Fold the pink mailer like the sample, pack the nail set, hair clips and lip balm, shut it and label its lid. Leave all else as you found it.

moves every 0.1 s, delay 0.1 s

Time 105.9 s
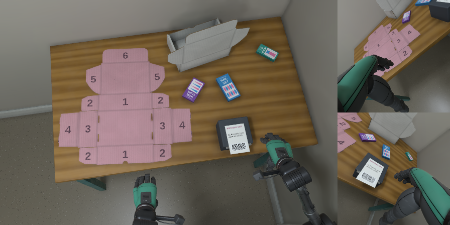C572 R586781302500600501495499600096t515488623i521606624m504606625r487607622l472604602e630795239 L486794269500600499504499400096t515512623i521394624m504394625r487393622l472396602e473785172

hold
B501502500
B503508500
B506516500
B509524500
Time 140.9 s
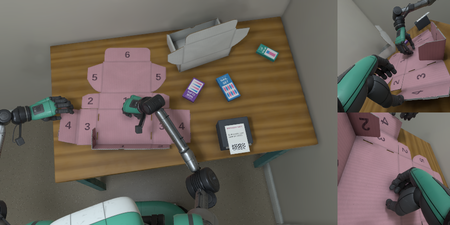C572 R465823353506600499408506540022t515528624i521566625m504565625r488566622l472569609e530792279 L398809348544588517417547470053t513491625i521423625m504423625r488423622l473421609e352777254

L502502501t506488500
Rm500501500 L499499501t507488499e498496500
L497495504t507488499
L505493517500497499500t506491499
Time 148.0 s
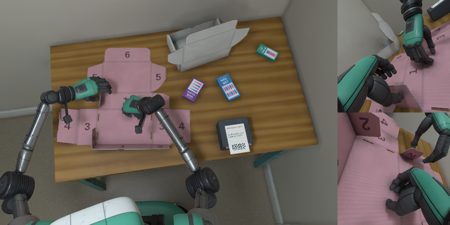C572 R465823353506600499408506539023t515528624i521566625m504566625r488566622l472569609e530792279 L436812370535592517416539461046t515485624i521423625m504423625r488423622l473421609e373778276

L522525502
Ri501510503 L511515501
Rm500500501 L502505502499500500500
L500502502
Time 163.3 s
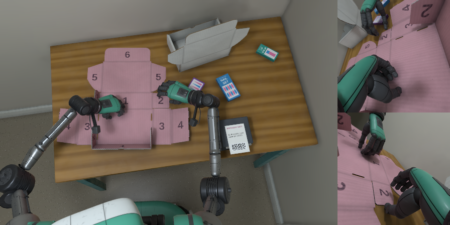C572 R498820372458589520420454538043t515518624i521577625m504577626r488577622l472579609e541794274 L444825352494600498410493458023t515472624i521434625m504434625r488434622l472431609e374774280

R495502503 Li500478503
R493502503t501498500
R491503503
R491503503
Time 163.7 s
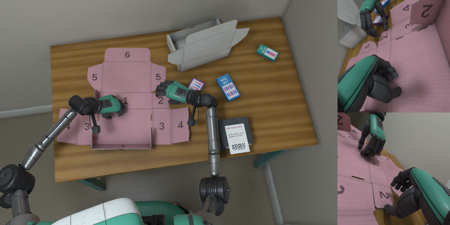C572 R496820372458589520420454538047t514515625i521577625m504577626r488577622l472579609e541794274 L444825352494600498410493458023t515472624i521435625m504434625r488434622l472431609e374774280

R493504502t502502500
Rt503505500
Rt504507500
R497505503t505508500
Rt506509500 Li500477502m500499501
R496503503t506510500
R496502503t506511500
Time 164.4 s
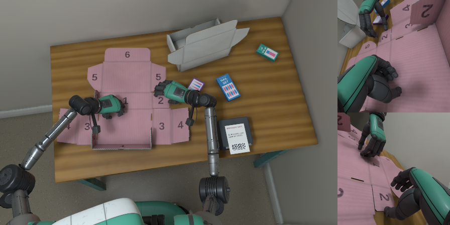C572 R495820372459589520419454538050t513512624i521577625m504577626r488577622l472579609e540794274 L444825352494600498410493458023t515472624i521435625m504435625r488434622l472431609e374774280

R496499503t507512500
R496496502t507513500 Li500476502
R495492502t508514499
R494490502t508515499 Lm500498501
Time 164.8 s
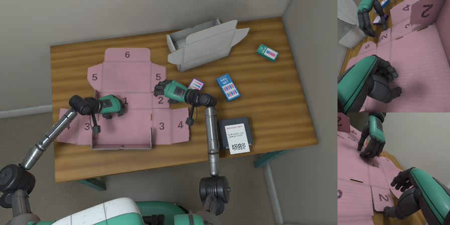C572 R495817372459589520419454537050t513512625i521577625m504577626r488577622l472579609e541794274 L444825352494600498410493458022t515472624i521435625m504435625r488434622l472431609e374774280

R491487503t508516498
R488485503t509517498
R485484502t509518498
R482486502t509518497
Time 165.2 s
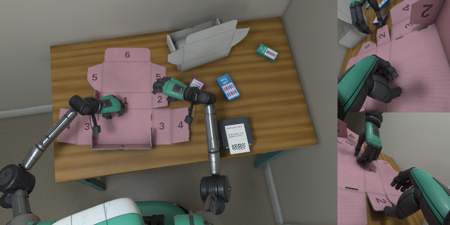C572 R493810372459589520419454538048t514513625i521577625m504577626r488577622l472579609e541793275 L444825352493600498410493458023t515472624i521435625m504435625r488434622l472431609e374773280

R485494502t508518497 Lm500498501
hold
R494507503t506510499
Rt503502501 Li500478502
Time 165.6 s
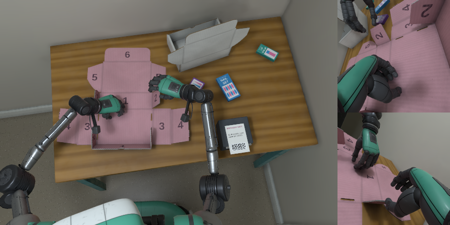C572 R490806372459589520419454537029t520533621i521577625m504577626r488577622l472579609e540792276 L444825352494600498410493458024t515472624i521434625m504434625r488434622l472431609e374774280

Rt501494503
Rt498489504
R500507503t497485504
R503506503t496482504 Li500479503
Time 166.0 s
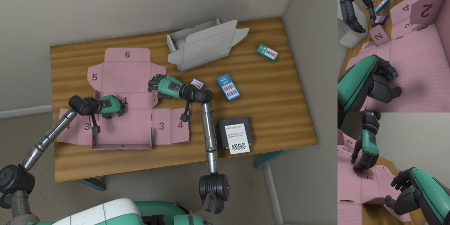C572 R490806372458588520420453537029t521533622i521577625m504577626r488577622l472579609e540792276 L444825352494600498410493458024t515472624i521434625m504434625r488434622l472431609e374774280

R506504504t496482503 Lm501499501
R507501504t498487501
R512504504t499495500
R520518503t499501499
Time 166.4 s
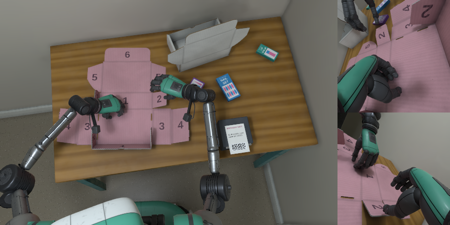C572 R493806372458589520420453537049t516512625i521577625m504577626r488577622l472579609e542792276 L444825352494600497410494458023t515472624i521435626m505434626r488434622l472431609e374774280

R522532503t499504499 Lm500499500
R516537503 Lm499500500
R504532503t500502500 L496522500i500478501
R493519504 L496522499
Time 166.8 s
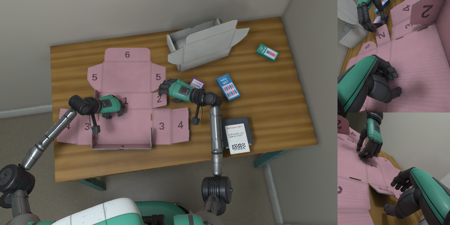C572 R500818372458588520420453538045t515516624i521577625m504576626r488577622l472579609e543793274 L444825352494600497410493458023t515472624i521435626m504433626r488434622l472431609e374774280

R487508504
R486504504
R486501504
R487493504
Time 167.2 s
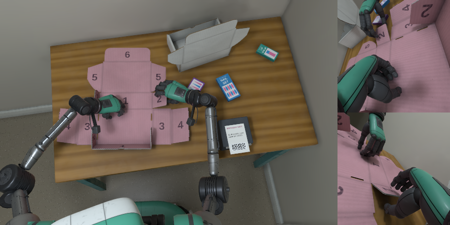C572 R494820372458589520420454538044t515517625i521577625m504577626r488577622l472579609e539794275 L444825352494600498410493458024t515472624i521434625m504433625r488434622l472431609e374774280

R485483503 L496522500
R479477503
R471479503499500499500 Lm500500501
R464486503498500496500 Li500478503
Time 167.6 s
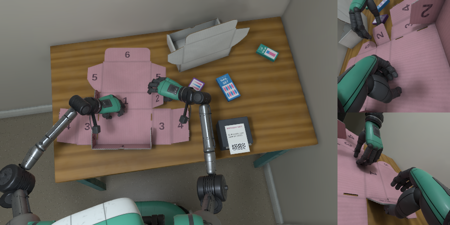C572 R486811373459589520420454538046t515516625i521577625m504577626r488577622l472579609e537793276 L444825352494600498409493458023t515472624i521435625m504434625r488434622l472431609e374774280

R460496503497500494500
R460507504496500493500
R463518504496500493500t501502500
R468526503497500495500t501503499e489496507 Lm500501501
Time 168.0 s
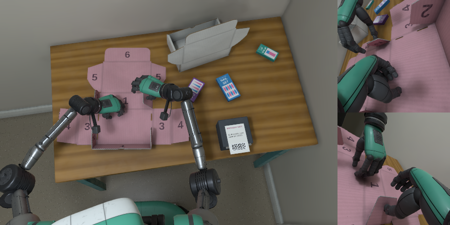C572 R469812373467593515416464540046t515515625i521577625m504577626r488577622l472579609e530791281 L444825352494600498409493458023t515472624i521435625m504434625r488434622l472431609e374774280

R478526503e494498503 Li500479503
R490516503
R497506503500500500500
Li500478502
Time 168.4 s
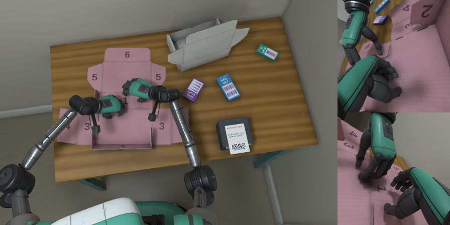C572 R464818373469594514415466540043t515518624i521577625m504577626r488577622l472579609e528790282 L444825352494600498409493458023t515472624i521435626m504434626r488434622l472431609e374773280

hold
Rt500499501 L496523499
Li500477502
hold
R501504503t500498501
Rt499498500
R500504503t499497500
Rt499496500 Li500476502
Rt499501500i500498500m500497500r500498500l500499500 L496521499
R501504503499499499500t499504500i500495500m500495500r500495500l500496500 L498507498498501504500i500476501
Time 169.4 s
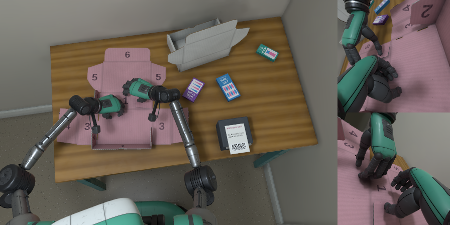C572 R464818373469594514415466540043t516519624i521577625m504576626r488577622l472579609e528790282 L444825352494600498410493458023t515472624i521435626m504434626r488434622l472431609e374774280

R503504502499498498500m500495500r500495500 L501492496498502504500m500500499
R505502501499497498500t499504500i500495500m500495500r500495500l500496500 L515489491499507502500m500500499
R506498499499495498500t499503500i500495500m500495500r500495500l500496500 L527491486500512501500i500504500
R509492498499493497500t499503500i500495500m500495500r500495500l500496500 L534498480500516501500i500518499
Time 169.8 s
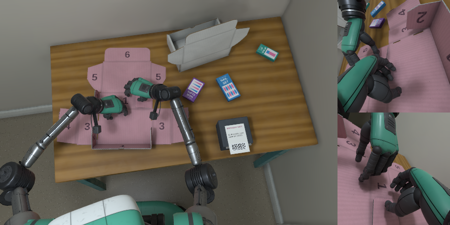C572 R466819373472595511412470537030t515524624i521570625m504569626r488571622l472573609e529789283 L449822349491600497406490467034t515472624i521414627m504435625r488434622l472431609e375773282

R514486498498491495500t500503500i500495500m500494500r500495500l500495500 L534503480500517501500i500520499
R521485498498488494500t500503500i500495500m500494500r500494500l500495500 L522510487500511500500
R526487498498486494500t500503500i500495500m500494500r500495500l500495500 L508516495i500506499
R525494499499486496500t500504500i500495500m500494500r500494500l500494500 L500513499
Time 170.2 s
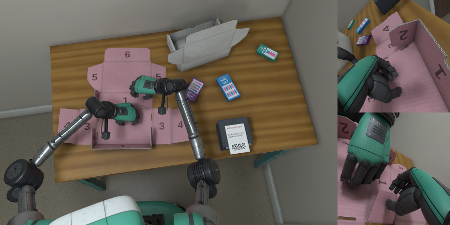C572 R473814372477597506406477524021t515527624i521565625m504563626r488565622l472568609e531784287 L459824343490599499402490483024t515473624i521433626m504434625r488434622l472431609e380774283

R521500499499488498500t500504500i500495500m500494500r500494500l500494500
R519504499499489499500t500504500i500495500m500494500r500494500l501494500
R518505500500490500500t500504500i500495500m500494500r500494500l501494500
R511503500500494500500t500504500i500495500m500494500r500494500l500494500 Li500499501
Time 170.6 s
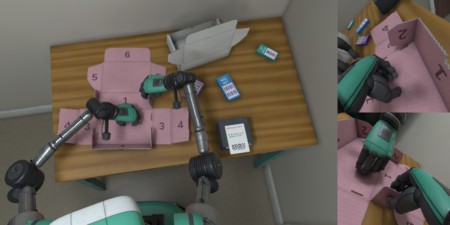C572 R482813371480598501402480507010t515532624i521559625m504556626r488558622l472561610e532778291 L459825343491600499402491483023t515472624i521435625m504435625r488434622l472431609e381775283

R504501501t500504500i500495500r500494500l500494500
R500501501500499500500t500505500i500494500l500495500
Rt499501500i500496500l500496500 Li501498501
Rt500510497i499495498m500496498r500498499l500494500 L498507500
